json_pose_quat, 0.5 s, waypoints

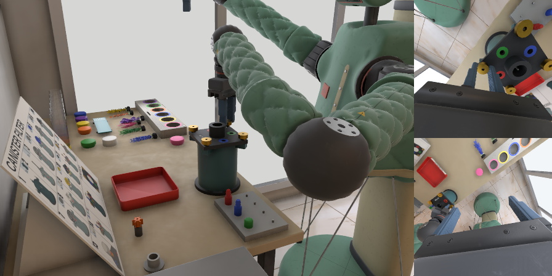R 609 -124 458, 0 0 -100, -9 -100 0, 110. L 520 141 168, 0 0 -100, 72 69 0, 25. Base. Camera 674 1056 481, -10 -92 -37, -99 11 -1
{"right": {"position": [0.609, -0.124, 0.458], "rotation": [0.002, -0.999, 0.043, -0.001], "gripper": 0.110}, "left": {"position": [0.520, 0.141, 0.168], "rotation": [0.000, -0.392, -0.920, 0.001], "gripper": 0.025}, "base": [0.000, 0.000, 0.000]}

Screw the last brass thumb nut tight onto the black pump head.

{"right": {"position": [0.609, -0.123, 0.458]}, "left": {"position": [0.521, 0.142, 0.168], "rotation": [0.001, -0.262, -0.965, 0.001], "gripper": 0.040}}
